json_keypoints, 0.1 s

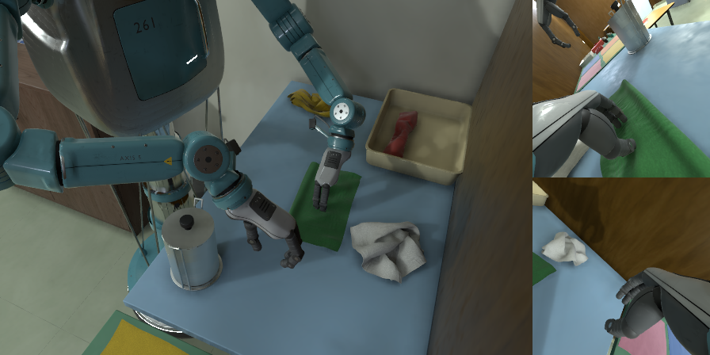R 530 -160 993, 0 0 -100, 97 25 0, 41, tips 15 19 124, 21 75 125, 4 75 125. L 451 148 815, 1 -3 -100, -32 95 -3, 33, tips 15 -24 124, 22 -73 126, 4 -71 126. Base. Camera 791 -495 1582, -45 55 -70, 77 63 0
{"right": {"points": [530.4, -160.3, 1112.5, 500.9, -167.9, 992.5, 560.0, -152.5, 992.5], "thumb": [15.0, 18.8, 124.2], "index": [21.0, 74.8, 125.3], "middle": [3.8, 74.9, 125.2]}, "left": {"points": [449.4, 151.4, 935.1, 442.2, 172.9, 814.3, 459.4, 122.6, 816.0], "thumb": [14.8, -23.8, 123.9], "index": [21.6, -72.6, 125.9], "middle": [4.0, -71.4, 125.7]}, "base": [0.0, 0.0, 0.000]}

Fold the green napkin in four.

{"right": {"points": [530.8, -160.0, 1112.4, 501.4, -167.6, 992.4, 560.3, -152.2, 992.4], "thumb": [14.7, 19.3, 124.2], "index": [20.9, 74.2, 125.2], "middle": [3.9, 74.3, 125.1]}, "left": {"points": [448.4, 153.8, 931.1, 442.0, 172.2, 810.5, 456.9, 128.5, 811.9], "thumb": [15.4, -31.1, 122.9], "index": [21.0, -65.8, 124.4], "middle": [4.1, -68.3, 124.2]}, "base": [0.0, 0.1, 0.000]}
